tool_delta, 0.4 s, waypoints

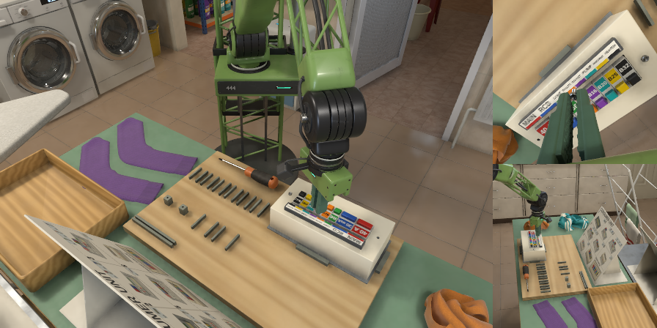R 138 588 519, 0 100 0, -40 0 91, 7. Base. Camera 720, -2 66 75, 100 3 0

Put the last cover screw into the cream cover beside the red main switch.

R429434501500500463493 B500500500
